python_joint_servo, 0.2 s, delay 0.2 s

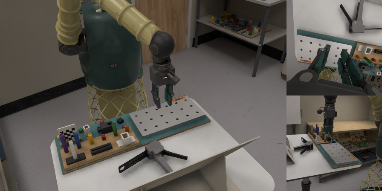R joints 146 -9 34 84 -13 -64 32, 728 156 168, -1 0 -100, 13 -99 0, 34. Torso joints 565. Camera 1524 -30 785, -80 11 -59, 18 98 -6
arm.servo_j([2.552, -0.153, 0.601, 1.468, -0.231, -1.117, 0.556])
arm.gripper.move(0.034)
torso.move(0.565)

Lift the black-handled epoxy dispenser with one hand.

arm.servo_j([2.377, -0.140, 0.575, 1.244, -0.318, -1.187, 0.370])
